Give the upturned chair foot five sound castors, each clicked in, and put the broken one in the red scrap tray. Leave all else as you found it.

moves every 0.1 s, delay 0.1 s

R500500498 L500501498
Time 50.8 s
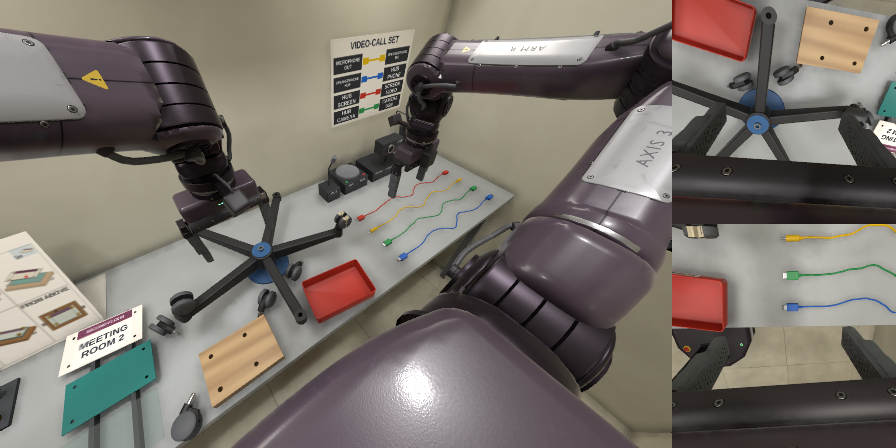C547 R549597374500600500578500563110e589514313 L455585318500600500422500437110e432496244

B502497500
B507489500
B514479500
B520469500
B525461500
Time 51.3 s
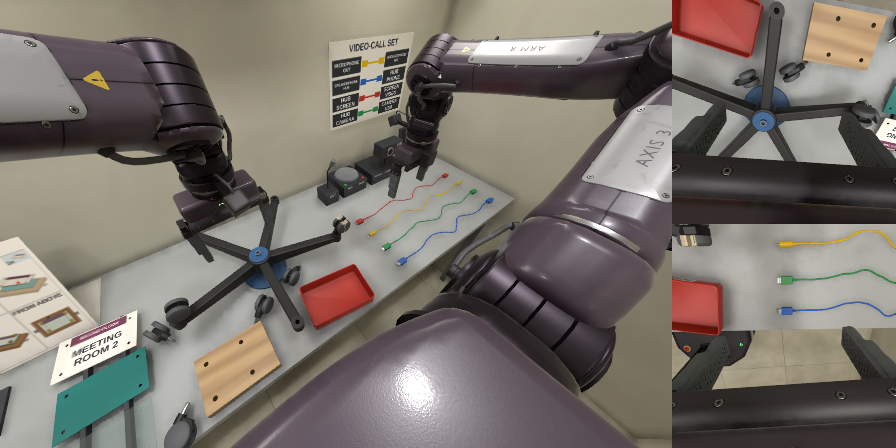C547 R549596375500600500578500563110e588515312 L455585318500600500422500437110e432496244

B528456500
B530454500
R500500498 L500500498 B531453500
B529455500
B526459500
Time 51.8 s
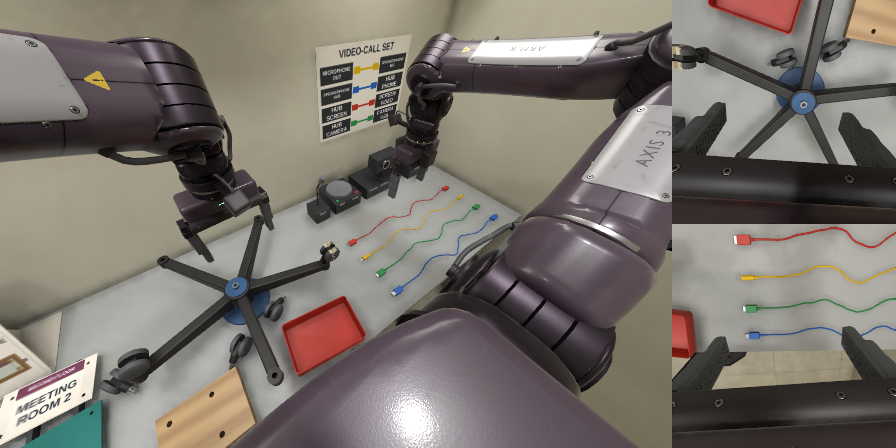C547 R549597374500600500578500563110e588514310 L455585318500600500422500437110e431496241

B522466500
B517475500
B510485501
hold
hold
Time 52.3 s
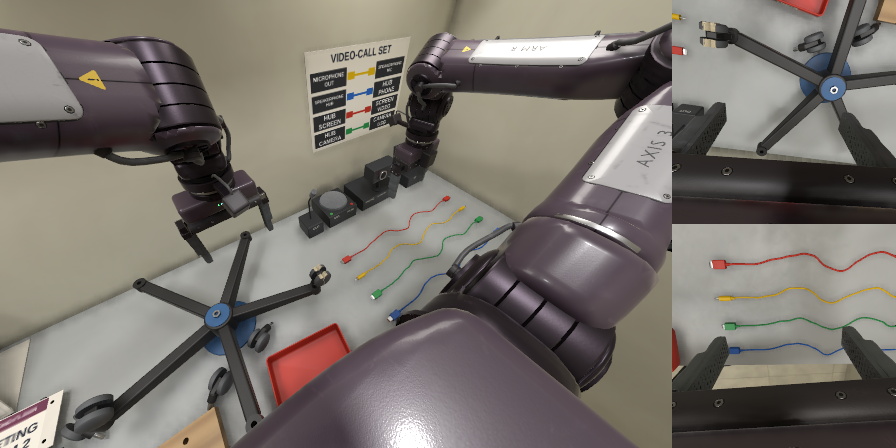C548 R549597374500600499578501563110e589514311 L454585317500600499422500437110e431496242

hold
hold
hold
hold
hold
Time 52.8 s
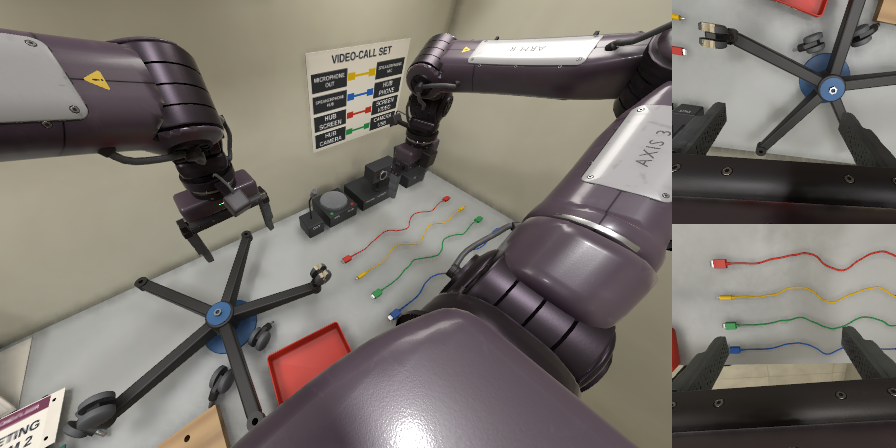C547 R549597374500600500578500563110e589514312 L455585318500600500422500437110e432496244

hold
hold
hold
L503507499500497498460
L507515499500494496460
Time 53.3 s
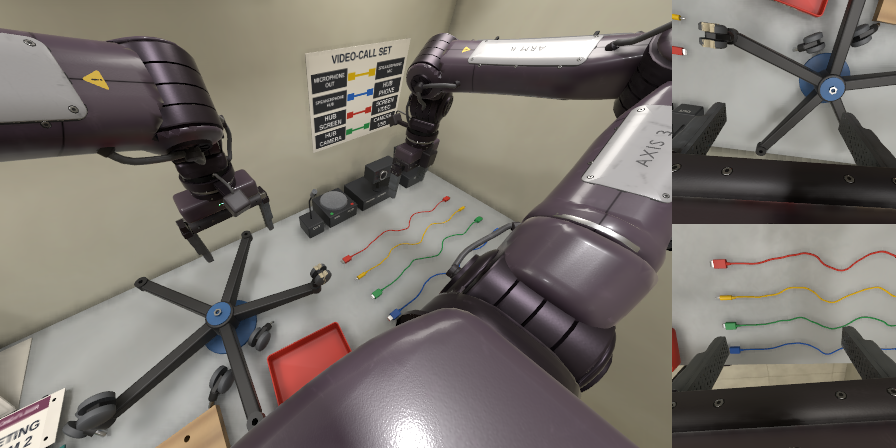C547 R549597374500600500578500563110e589514313 L455585318500600500422500437110e432496244

L512524499499490493460
L515529499499487490500
L513525499499485489500
L511518499499485489462
L509514499499485489500
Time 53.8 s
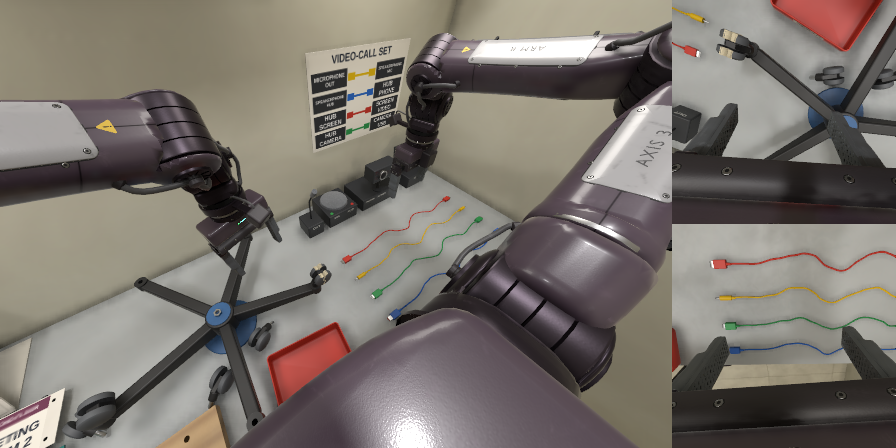C547 R549597374500600500578500563110e589514312 L462598318517599499440510421080e422505249

L508512499499485489500
L507511499499485489500
L508511500499485489500
L507511500499485489500
L507510500499485489500
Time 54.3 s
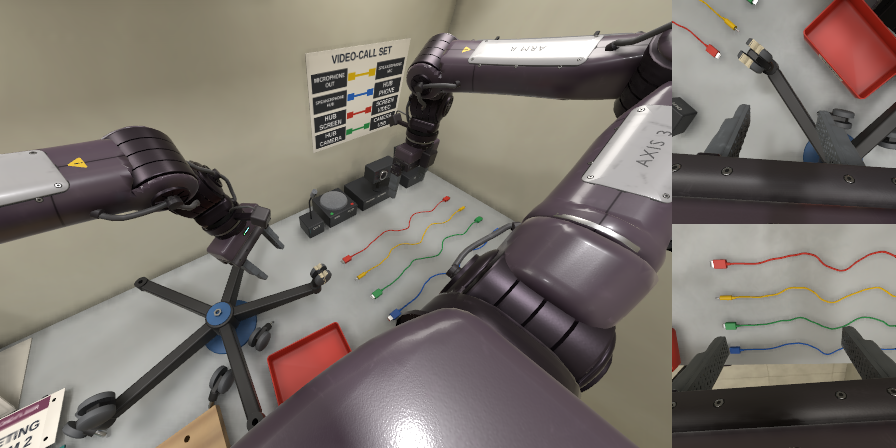C547 R549597374500600500578500563110e589514313 L466604319536593504468517407064e409517248

L507510500499484489500
L508511500499484489500
L507511500499485489500
L506510501499485489500
L506510501499485489500
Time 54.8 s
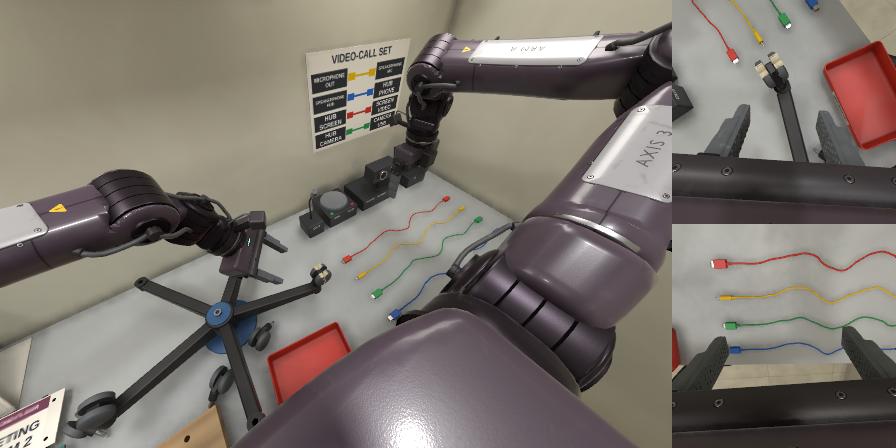C547 R549597374500600500578500563110e589514313 L470610320552584515501517402064e398530245

L506510501499485489500
L506511501499485489500
L507511501499485489500
L507512501499485489500
L507514501499485489500
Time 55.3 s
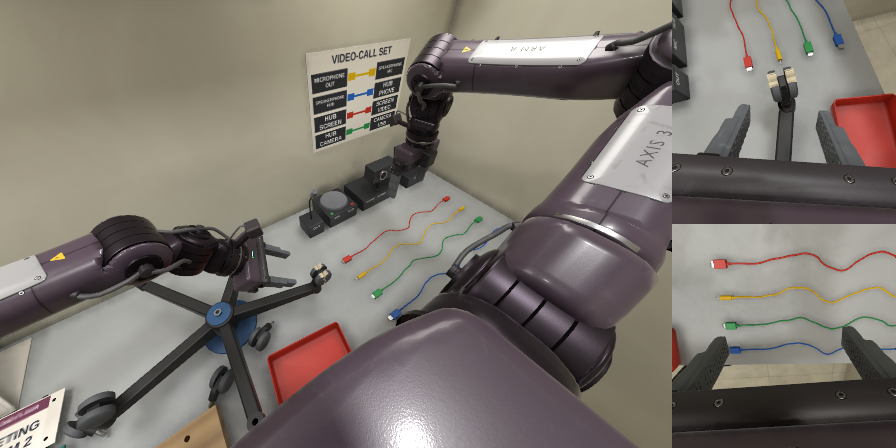C547 R549597374500600500578500563110e589514313 L474615321562572530533511406064e390545239

L510522501499485489500
L513528501499485489500
L511524501499488492500
L508517500500493495500
L504509499501497497500
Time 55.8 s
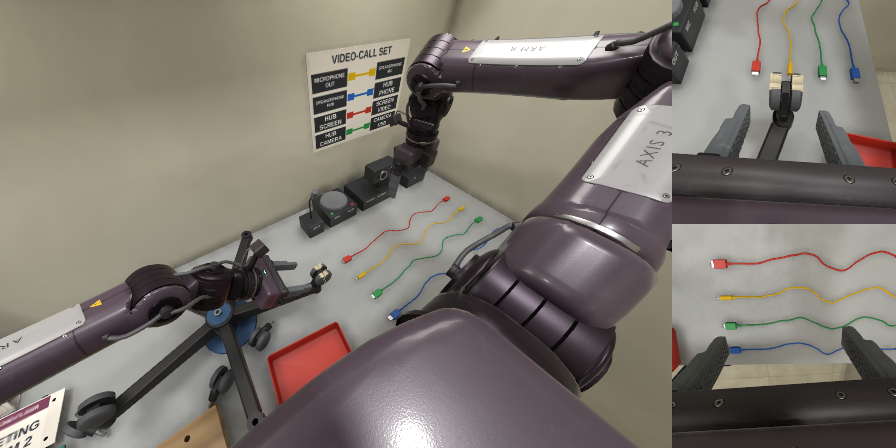C547 R549597374500600500578500563110e589514313 L480627322565562545556501417064e388561236

L501504499500499499500
hold
L500500499
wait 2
L500500498
L500501497
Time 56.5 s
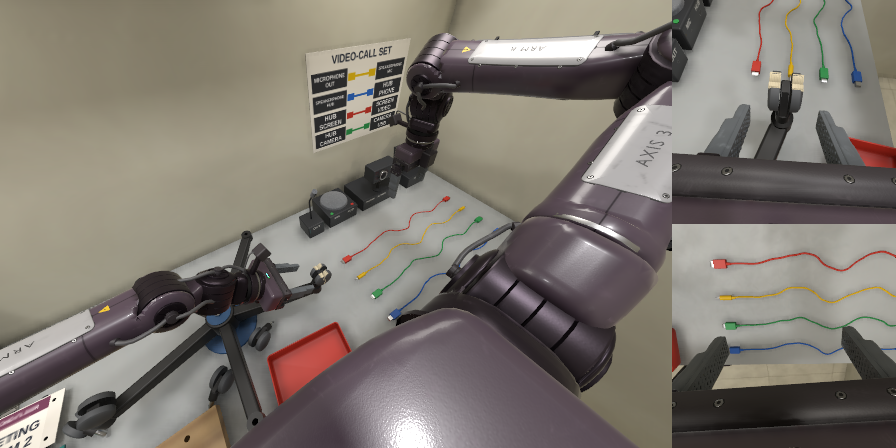C547 R549597374500600500578500563110e589514313 L480628322565561546558500418064e388564236

hold
hold
hold
L508508505501502500500
L517516512501503500500
L522520515500502500500
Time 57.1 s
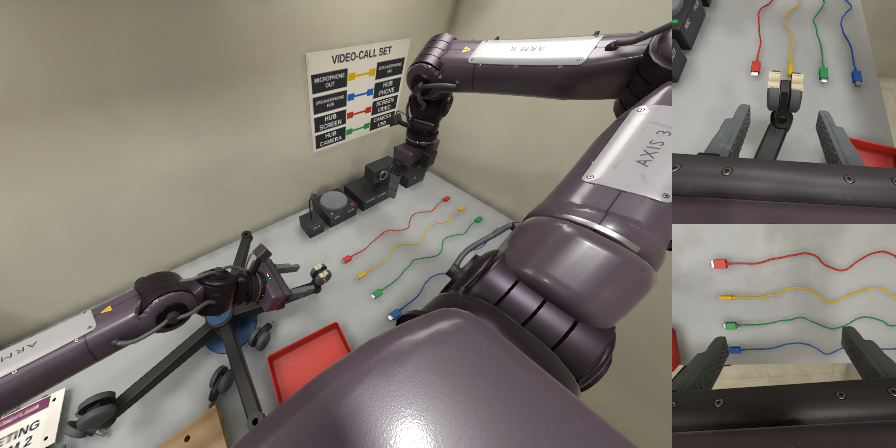C547 R549597374500600500578500563110e589514313 L482630323565561545557500418064e389565237

L522520514
L517516509
L511511506500500500460
L506506503500500500460
L503503501501500500460
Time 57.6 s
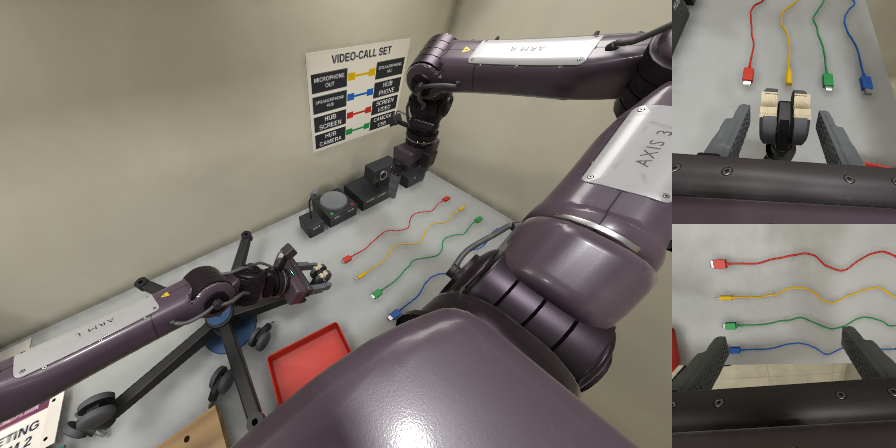C547 R549597374500600500578500563110e589514313 L492639330566561544555500417064e398571247

hold
L500501498500500500460
L500501498500500500490
L500501498500500500490
L500501498500500500490
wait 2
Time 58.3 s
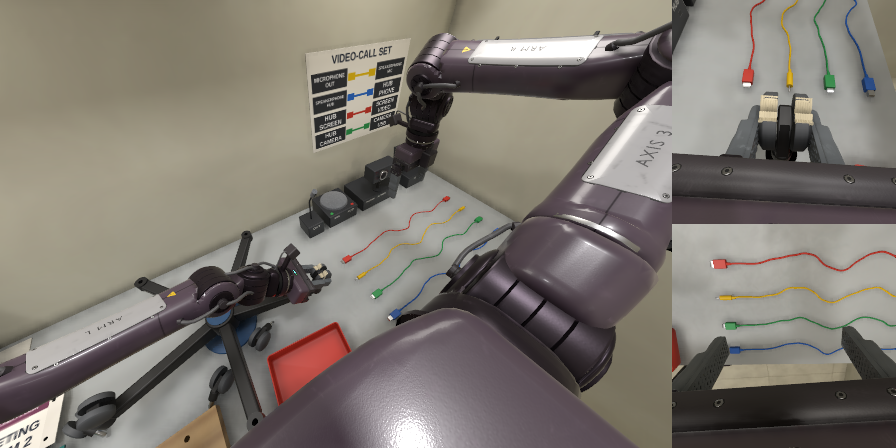C547 R549597374500600500578500563110e589514313 L492640331566560544555500417040e399571247

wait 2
L500497498
L500493498
L500488498
L500482498
L499485499499500502500
L499487497497500504500
